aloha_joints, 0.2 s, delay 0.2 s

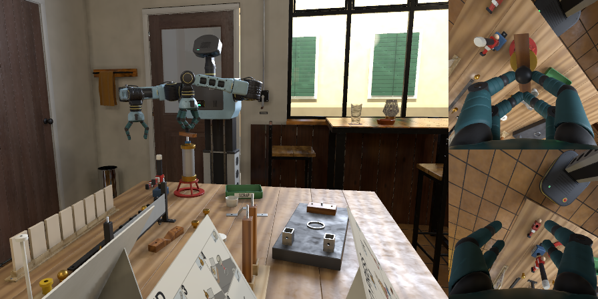R joints 80 80 -80 127 -92 91 102, 379 -299 251, 0 0 -100, -57 82 0, 66, tips 19 -41 131, 19 41 131, -19 41 131, -19 -41 131. L joints 91 23 -80 87 -89 101 -154, 488 53 326, -1 -1 -100, -78 62 0, 20, tips 19 19 130, 19 -18 130, -19 -6 126, -19 5 127. Torso joints 790. Base. Camera 1956 734 514, -93 -32 -18, -33 95 -1
[1.594, 0.398, -1.389, 1.527, -1.549, 1.755, -2.682, 0.18, 0.019, 0.019, 0.130, 0.019, -0.018, 0.130, -0.019, -0.006, 0.126, -0.019, 0.005, 0.127, 1.388, 1.388, -1.394, 2.217, -1.604, 1.585, 1.785, 0.59, 0.019, -0.041, 0.131, 0.019, 0.041, 0.131, -0.019, 0.041, 0.131, -0.019, -0.041, 0.131, 0.790, 0.000, 0.000, 0.000]

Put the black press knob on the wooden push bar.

[1.595, 0.411, -1.389, 1.553, -1.549, 1.757, -2.458, 0.34, 0.019, 0.030, 0.130, 0.019, -0.030, 0.130, -0.019, -0.022, 0.129, -0.019, 0.022, 0.129, 1.389, 1.390, -1.393, 2.220, -1.603, 1.585, 1.786, 0.59, 0.019, -0.041, 0.131, 0.019, 0.041, 0.131, -0.019, 0.041, 0.131, -0.019, -0.041, 0.131, 0.790, 0.000, 0.000, 0.000]
